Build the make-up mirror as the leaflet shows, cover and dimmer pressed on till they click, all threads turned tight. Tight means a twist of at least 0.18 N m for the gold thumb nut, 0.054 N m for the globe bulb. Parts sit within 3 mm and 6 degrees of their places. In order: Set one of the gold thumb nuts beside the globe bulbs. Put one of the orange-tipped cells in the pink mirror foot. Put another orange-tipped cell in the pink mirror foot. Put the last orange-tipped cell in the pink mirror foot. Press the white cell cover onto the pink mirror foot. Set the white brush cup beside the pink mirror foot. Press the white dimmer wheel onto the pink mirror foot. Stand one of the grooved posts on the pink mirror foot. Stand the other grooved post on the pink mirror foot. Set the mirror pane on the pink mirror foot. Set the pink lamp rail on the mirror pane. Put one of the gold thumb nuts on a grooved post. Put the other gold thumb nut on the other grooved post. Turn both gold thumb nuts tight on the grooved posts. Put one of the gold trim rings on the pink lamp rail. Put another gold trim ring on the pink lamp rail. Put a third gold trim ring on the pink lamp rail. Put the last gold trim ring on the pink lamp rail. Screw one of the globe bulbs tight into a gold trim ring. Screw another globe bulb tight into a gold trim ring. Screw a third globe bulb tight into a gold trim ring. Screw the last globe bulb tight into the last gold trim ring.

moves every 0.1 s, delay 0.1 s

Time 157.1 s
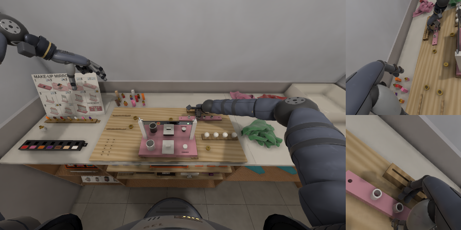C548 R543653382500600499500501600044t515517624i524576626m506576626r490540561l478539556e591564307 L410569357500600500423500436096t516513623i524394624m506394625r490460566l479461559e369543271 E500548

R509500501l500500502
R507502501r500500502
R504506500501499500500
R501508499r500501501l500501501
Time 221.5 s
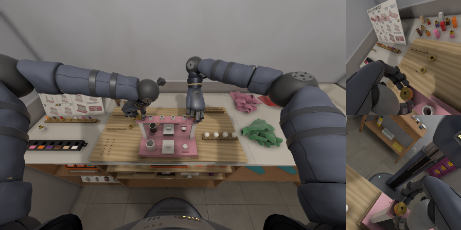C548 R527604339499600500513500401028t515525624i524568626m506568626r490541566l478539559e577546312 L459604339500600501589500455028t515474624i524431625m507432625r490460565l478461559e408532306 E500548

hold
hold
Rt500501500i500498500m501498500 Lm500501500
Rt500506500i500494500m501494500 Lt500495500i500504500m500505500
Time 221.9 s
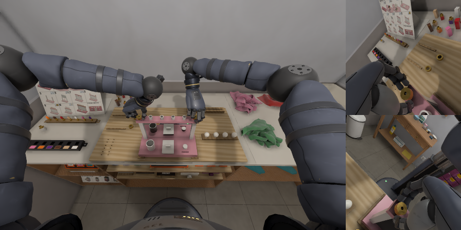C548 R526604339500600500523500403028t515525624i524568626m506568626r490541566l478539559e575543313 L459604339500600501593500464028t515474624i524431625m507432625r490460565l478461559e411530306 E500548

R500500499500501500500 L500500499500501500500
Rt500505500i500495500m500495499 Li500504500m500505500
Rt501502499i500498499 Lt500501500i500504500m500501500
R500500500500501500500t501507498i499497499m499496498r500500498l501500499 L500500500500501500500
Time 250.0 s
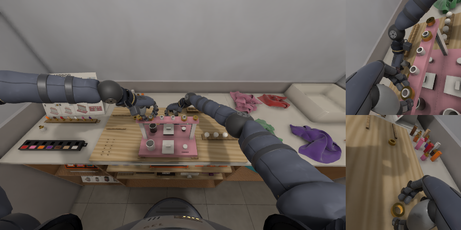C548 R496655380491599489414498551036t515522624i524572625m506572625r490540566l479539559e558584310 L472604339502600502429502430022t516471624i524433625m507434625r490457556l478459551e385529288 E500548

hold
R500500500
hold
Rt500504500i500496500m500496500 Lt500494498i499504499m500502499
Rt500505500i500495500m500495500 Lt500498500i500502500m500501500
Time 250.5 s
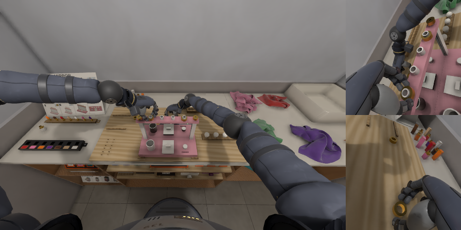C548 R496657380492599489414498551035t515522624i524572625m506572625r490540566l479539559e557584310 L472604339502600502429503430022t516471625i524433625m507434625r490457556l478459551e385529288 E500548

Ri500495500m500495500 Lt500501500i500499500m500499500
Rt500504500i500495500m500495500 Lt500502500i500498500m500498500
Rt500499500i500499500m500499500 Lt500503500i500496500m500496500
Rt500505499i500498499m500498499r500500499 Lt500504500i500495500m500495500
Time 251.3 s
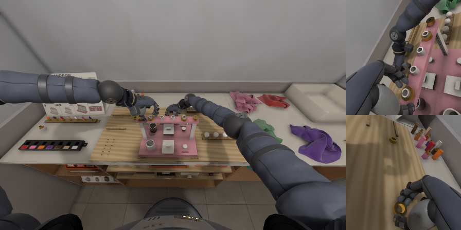C548 R496657380492599489414498551022t515528624i524566625m506565625r490540564l479539557e557584310 L472604339502600502429503430041t515481625i524424626m507425625r490458559l478459554e385529288 E500548

Rt501512497i499492498m500493498r500500497l501501498 Lr500500503l500500503
Rr500500497l501501498 Lr500500502l500500502
R500498500r500500497l500500498 L500499500
R500490500t500508498i499495499m500496499l500500498e509491502 L499491500r500500502
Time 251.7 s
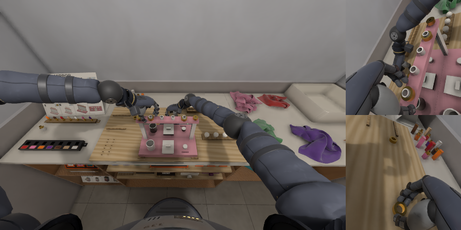C548 R496657380492599489414498551022t515528624i524566625m506565625r490540560l479541554e557584310 L472604339502600502429503430044t515483625i524424626m507424625r490459563l478460558e385529288 E500548

R501479498500502500500r500501498l500500498 L496484504500499500500r500500502l501500501
R501465494500507500500r500501498l500501498 L486486516500498500500
R501455489501511500500 L475492528500496501500r500501501e495500495
R501448485501513500500 L467498537500495500500e496503497
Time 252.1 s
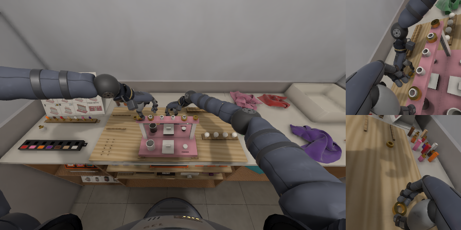C548 R496648379491599490416498555022t515528624i523566625m506565625r490541557l479541552e565578311 L469599342502600502430502429044t515483625i524424626m507424625r490459566l479460559e384528287 E500548

R501442482500515500500t501511497i500494498m500495498r499502499 L461503543500495500500
R501438480499517500500t501512497i499493498m500494498e526440499 L459512545500494500500
R500436480499518500500t501513497i499493498e519439495 L460523543500494500500
R500437478499518500500e514444492 L465534539501494500500
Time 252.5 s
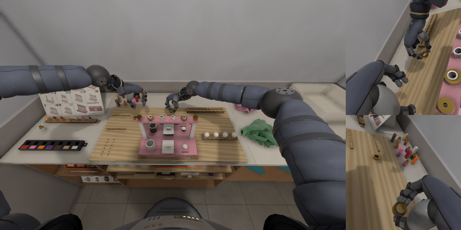C548 R497624373490599494430498571022t515528624i524565625m507565625r490542556l478541551e580556312 L453601359502600501435502424044t515483625i524424626m507424625r490460566l479460559e382532286 E500548

R501439473499518500500m499494498e513449488 L470544534501493501500
R503447464499519501500 L474550529500493501500
R504460452499520501500 L477554525500494500500
R504477447499519500500 L479555523501495500500e512532515
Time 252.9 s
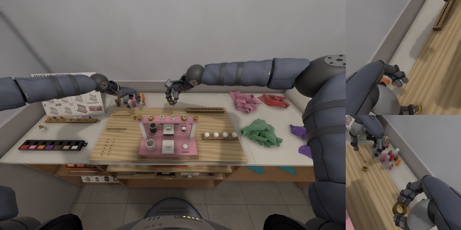C548 R498597359487599497455497589022t515528624i524565625m506564625r490542556l478542551e588530305 L439621376501600501444501417044t515483625i524424626m507424625r490460566l479460559e386546293 E500548

R504496449499516500500 L481555521501495501500
R503510461498511500500 L486547516501496501500
R502517478498506500500e499503502 L492535510501497500500
R501515491 L498520505
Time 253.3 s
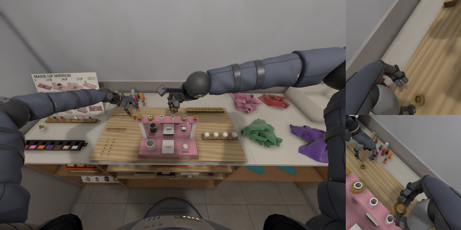C548 R499596340486599499474497596022t515528624i524565625m506564625r490542556l478542551e590527304 L431642384501600501449502414044t515483625i524424626m507424625r490460566l479460559e391559298 E500548

R500507496 L500508501
hold
hold
R500500500 L500500500
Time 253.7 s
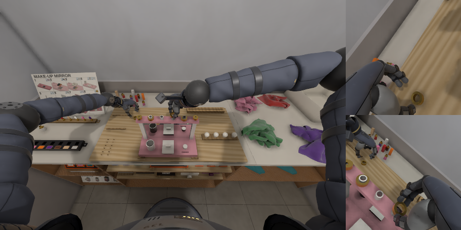C548 R500599339487599499475498597022t515528624i524565625m506564625r490542556l478542551e590528304 L431646384501600502450502413044t515483625i524424626m507424625r490460566l479460559e391561298 E500548

hold
hold
hold
R500501499
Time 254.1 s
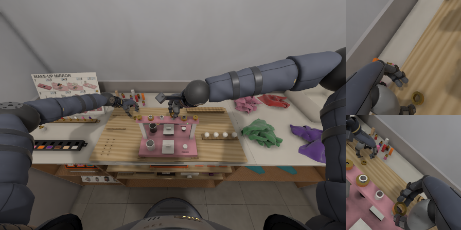C548 R500599339487599498475498597022t515528624i524565625m506564625r490542556l478542551e590528304 L431646385501600502450502413044t515483625i524424626m507424625r490460566l479460559e391561298 E500548

R499503499
R499505500
R500505500
R500505500
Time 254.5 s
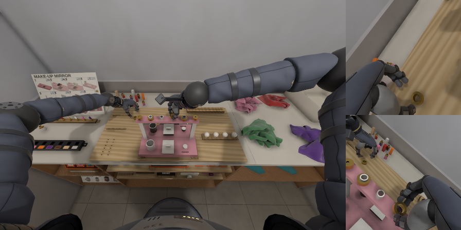C548 R499600339487599498475498597022t515528624i524565625m506564625r490542556l478542551e589529304 L431646385501600502450502413044t515483625i524424626m507424625r490460566l479460559e391561298 E500548

R500504500
R500503500
hold
hold
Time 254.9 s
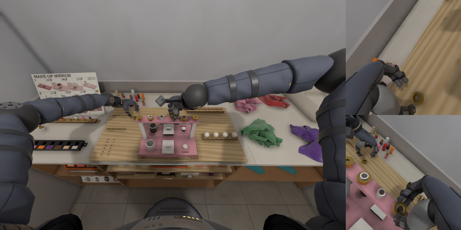C548 R499602339487599498475498597022t515528624i524565625m506564625r490542556l478542551e589530305 L431646385501600502450502413044t515483625i524424626m507424625r490460566l479460559e391561298 E500548

hold
R501502499 L500507499
R501504500 L500515499
R500505500 L500522499
R500505500 L500523500500501500500
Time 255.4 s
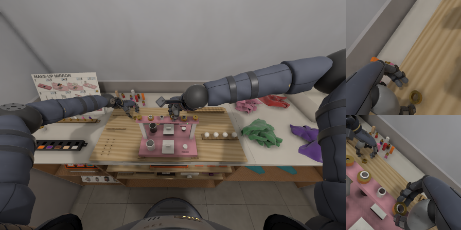C548 R499603339487599498475498597022t515528624i524565625m506564625r490542556l478542551e589531305 L431650384501600502450502413044t515483625i524424626m507424625r490460566l479460559e392565299 E500548

L500520499
L501513499500500500500
L501505500
L500501500
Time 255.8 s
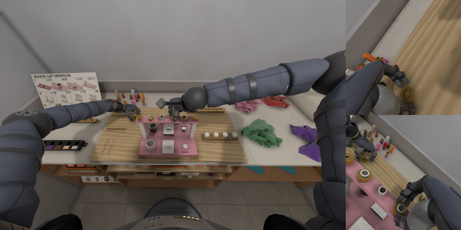C548 R499604338487599498475498597022t515528624i524565625m506564625r490542556l478542551e589532305 L431657384501600502449502414044t515483625i524424626m507424625r490460566l479460559e394569299 E500548

hold
hold
Rt501507498i500496499m500497499 Lt500491500i500509500m500508500
Rt500501500i500499500m500499500 Lt500497500i499502500m500501500
Rt500499500i500502500m500502500 Lt500491498i499503499m500503499r500500498l500500499
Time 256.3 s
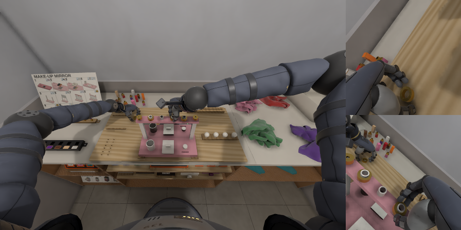C548 R499604339487599498475498597022t515528624i524565625m506564625r490542556l478542551e589532305 L431657384501600502449502414041t515482625i524426626m507426625r490460566l479460559e394569299 E500548

Rt500498500i500503500m500503500 Lt501486497i499506498m499505498r500500497l500500497
Rt500497500i500504500m500504500 Lt501484497i499508499m499508499r500500497
Rt500492500i500507500m500508500r500499502l500499501 Lt501490498m500506499r500500497l500500498
Rm500507500r501497503l501497503 Lt500492498i500505499m500505499r500500497l501500498
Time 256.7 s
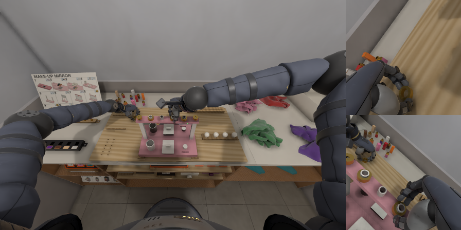C548 R499604339487599498475498597028t515526624i524569625m506568625r490542556l478542551e589532305 L431657384501600502449502414023t516470623i523433624m506431624r491460564l479460557e394569299 E500548

Ri500504500r500499506l501498505 Lt500491498i500506499m500506499r500500497l501499498
Rr500500504 Lr500500497l500499498
Rr500500503 Lr500500497l500500498
R500496500r500500502l500500502 L500495500t500489497i499506499m500506498l500500498
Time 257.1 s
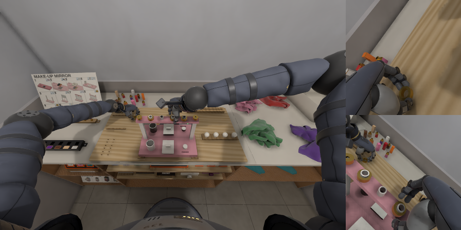C548 R499604339487599498475498597041t515519624i524575625m506575625r490540562l479539556e589532305 L431657384501600502449502414022t516470623i524434625m506433625r491460560l479460554e394570299 E500548

R500488500m501501500r500500502 L501486499m500507498r499499498l500499498
R509478501501497500500r500500502l500500502e512486489 L506471496500499500500e494470501
R525470502502492499500r500500502e528482478 L514456489500497500500e491455499
R541469503502489498500r500500502l500500502 L519446483500496500500t501488497r500499499l500499499e485458492
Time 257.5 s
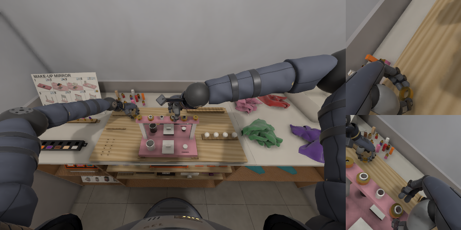C548 R501599339487599499473498596042t515518624i524575625m507575625r490540564l478539558e591529303 L432651383501600502450502413021t515470623i523435625m506433625r490460557l479459552e393563299 E500548

R552473504501486498500 L522442481500496500500
R555485505502485498500 L522441482500495500500
R555499506502484497500 L521442483499495500500r500498499
R550517506501483497500 L522443483499495500500
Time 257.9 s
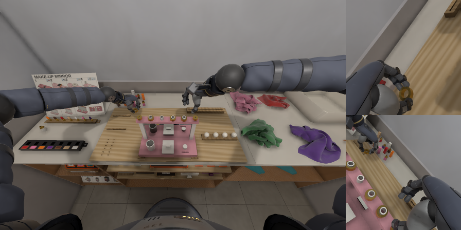C548 R521589341489599499455496589042t515518624i524575625m507576625r490540566l478539560e610527289 L440628377501600503455503411021t515470623i523435625m506433625r490459556l478458551e387547295 E500548

R541535505501482497500 L525444481499495500500
R532548503502483497500 L529449476499495500500e501471492
R526553503502484497500e508522495 L535455471499495500500
R521555503502484497500 L540466467499495500500
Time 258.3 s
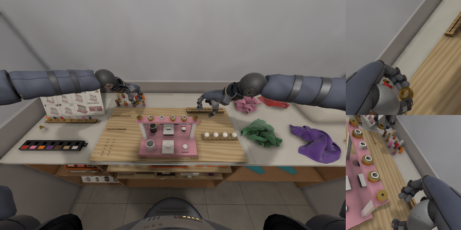C548 R540604343494600499432497574042t515518624i524575625m507576625r490540566l478539560e622539279 L453601366500600502463502407021t516470623i523435625m506433625r490457556l478458551e386531290 E500548

R519556502501484497500 L545477463500496500500
R517556502501486497500 L546488462500496500500
R516552502501487497500 L545497464499496499500e524485514
R512543501501490498500 L541504467499496499500
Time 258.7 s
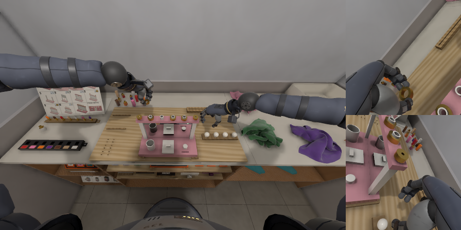C548 R548628344498600500418499557042t515518624i524575625m507576625r490540566l478539560e622550281 L471592350500600503469503405021t516470623i523435625m506433625r490457556l478458551e394523294 E500548

R507531501501494499500 L535508471499497500500
R502518500 L525511478499498500500
L514514487
L506512494
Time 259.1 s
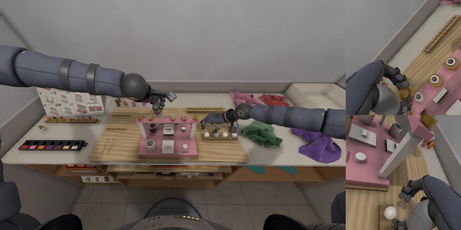C548 R551640344500600500414500551042t515518624i524575625m507576625r490540566l478539560e621555282 L484596340500600502473502404021t516470623i523435625m506433625r490457556l478458551e401522299 E500548

R499499500 L502506498
hold
L500500500500499500500
hold
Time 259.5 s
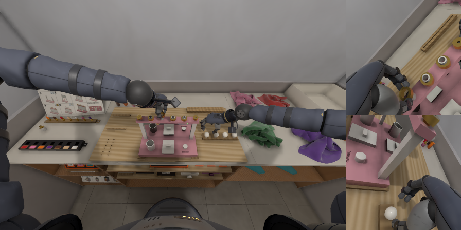C548 R551640344500600500414500551042t515518624i524575625m507576625r490540566l478539560e621555282 L486599338500600502473502404021t516470623i523435625m506433625r490457556l478458551e403524300 E500548

hold
L499502500
L499504499
L500505499
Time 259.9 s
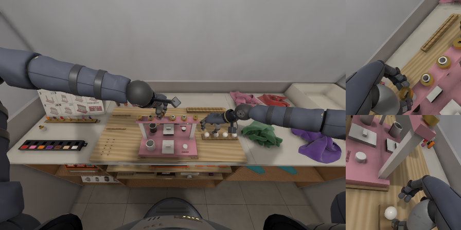C548 R551640344500600500414500551042t515518624i524575625m507576625r490540566l478539560e621555282 L486599338500600502474502404021t516470623i523435625m506433625r490457556l478458551e403524301 E500548

L500504500
L500504500
L500504500
L500503500
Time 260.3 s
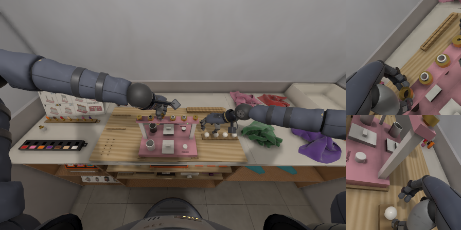C548 R551640344500600500414500551042t515518624i524575625m507576625r490540566l478539560e621555282 L486601338500600502474502404021t516470623i523435625m506433625r490457556l478458551e403525301 E500548

hold
Lt502489497
hold
R500501500
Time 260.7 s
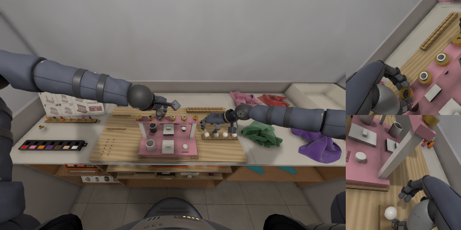C548 R551640344500600500414500551042t515518624i524575625m507576625r490540566l478539560e621555282 L486602338500600502474502404021t516470624i523435625m506433625r490457556l478458551e404526301 E500548

R501507500500499500500 L500502500e501498500
R501514500 L500505500e502500501
R501520500 L500506500e500501501
R501523500 L500505500
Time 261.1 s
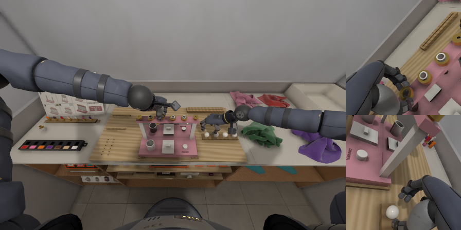C548 R551642344500600500414500550042t515518624i524575625m507576625r490540566l478539560e621557283 L486603338500600502474502404021t517470624i523435625m506433625r490457556l478458551e404526302 E500548

R500519500
R500512500e495503506
R500506499e497498504
Re499501501
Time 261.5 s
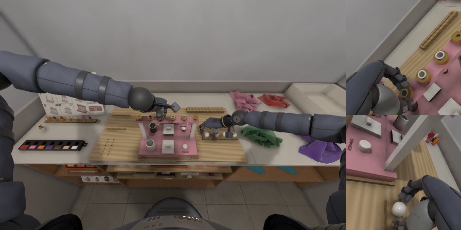C548 R551651344500600500414500550042t515518624i524575625m507576625r490540566l478539560e619560285 L486604338500600502474502404021t517470624i523435625m506433625r490457556l478458551e404526302 E500548

hold
hold
R500500500t500504500i500496500m500496500 Lt500491498i499504499m500505498
Rt500511500i500489500m500489500 Lt500497500i500501500m500502500
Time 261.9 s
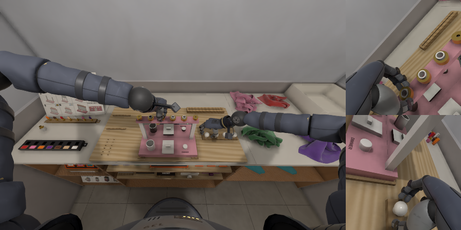C548 R551651344500600500414500550042t515518624i524575625m507576625r490540566l478539560e619560285 L486604338500600502474502404021t517470624i523435625m506433625r490457556l478458551e404526302 E500548

Rt500505500i500498500m500498500l501500499 L500500499t500501500i500499500m500499500
Ri500498500m500498500l501500500 Lt500502500i500498500m500498500
Rt500501500i500499500m500498500 Lt500503500i500497500m500497500
Rt500505499i499495499m499496499r500500499l500500499 Lt500504500i500496500m500496500
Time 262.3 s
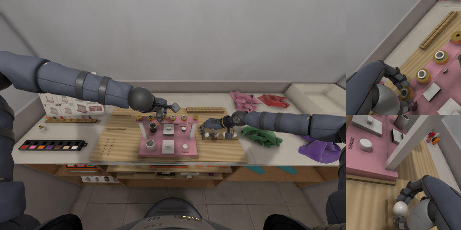C548 R551651344500600500414500550030t515525624i524569625m507570625r490540566l479539559e619560285 L486604338500600502474502404025t517472624i523433625m506432625r490457556l478458551e404526302 E500548

Rt500503500i500497500m500497500r499500500l499500500 Li500496500m500497500r500501502l500501501
Ri500499500m500499500l500500501 Lt499503500r500502504l500502503
Rt501507498i500497499m500497499r500500499l500500499 Lt499503500r500501503l501502506
Rt501512497i499495499m500495498r501500497l501501497 Li500499500r500501506l500501504
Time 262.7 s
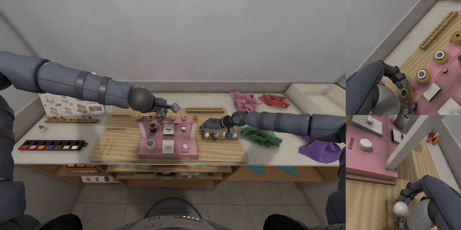C548 R551651344500600500414500550025t515526625i524566625m507567625r489540566l478539560e619560285 L486604338500600502474502404033t516476624i523429625m506428625r490459559l478459553e404526302 E500548

R500498500t501512497i499494499m500494498 L500498500
R500491500r500500497l501501497 L500491500r500501504l500500502
R500480500500498499500t501511497i499493498m499494498r500500497 L499482500501501500500
R500464500500492500500r500500497l500500498 L494469501501505500500r500500502
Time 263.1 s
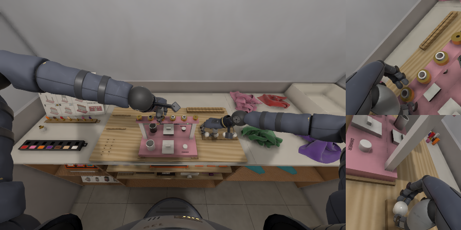C548 R551649344500600500413500550023t515528624i524566625m507566625r490540562l479540556e620558284 L486602338500600502474502404035t516478624i523428625m506428625r490460564l478460557e403524301 E500548

R500451500500486500500t501512497r500500497l500500498 L486461503500508500500l500500501
R499442500500480500500e504484495 L468468507499511500500e465492470
R499438499499475500500r500501497l500501498e500482501 L451482511499512500500e455504464
R498437500499473500500e496483505 L442493514500512500500l501501501e454515463
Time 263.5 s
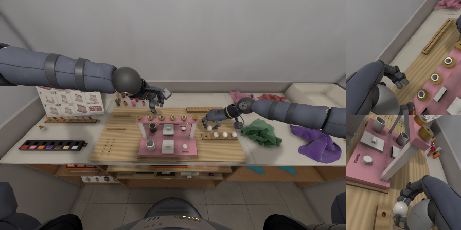C548 R551631344500600501406500533023t515528624i524565625m506566625r490540559l479540554e621554282 L479589340500600502463502407035t516478624i523428625m506428625r490460565l478460558e394521293 E500548

R496437501499472500500e491483511 L441499515500512500500e459521465
R490439500499470500500r499501499l500501498e484482518 L442504515500511501500e466523468
R482442499500467500500e476481526 L443507514500511501500e472524471
R468452498500465499500e465483534 L443512513499512501500e478524476
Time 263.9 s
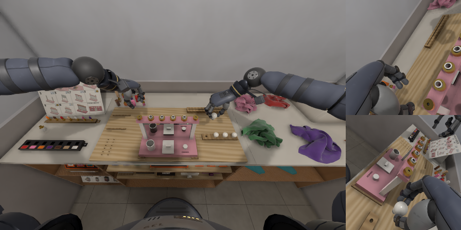C548 R549601344500600500401500486023t515528624i524565625m506566625r490542557l478542551e616545288 L452588347500600501447501415035t516478624i523428625m506428625r490460566l479461559e374531275 E500548

R453463498499465499500r500502499e455485539 L444516514499512501500e483522480
R442479497499467499500e447490540 L445521514500512501500e488521486
R438490496499470500500e443495537 L447524513500512500500e491519489
R438498495499472500500e439499532 L450526512500511500500e494518495
